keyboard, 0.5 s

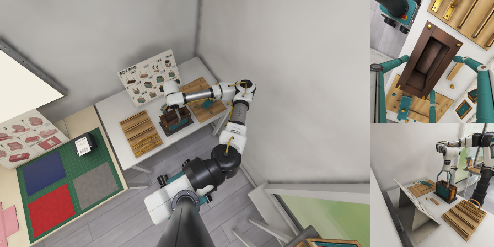R -79 995 461, -1 100 1, -50 -1 87, 126, tips 0 -74 199, 59 34 200, -58 35 200. Base. Camera 1132, 0 93 36, 100 0 0

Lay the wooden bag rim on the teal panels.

> f5 x1 thumb 0 -11 -1 index 6 9 -1 middle -5 8 -1
